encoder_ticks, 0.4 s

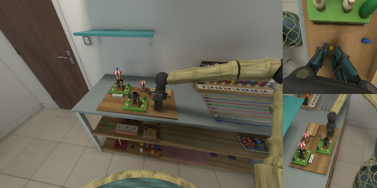R joints 117 40 61 118 104 71 2, 640 -114 38, 0 0 -100, 93 -37 -1, 24. Torso joints 515. Camera 136 1 556, 78 1 -62, 1 -100 0
3378,2504,2738,3387,3230,2857,2070,24,515

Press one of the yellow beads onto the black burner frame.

3375,2503,2736,3387,3226,2853,2074,24,515
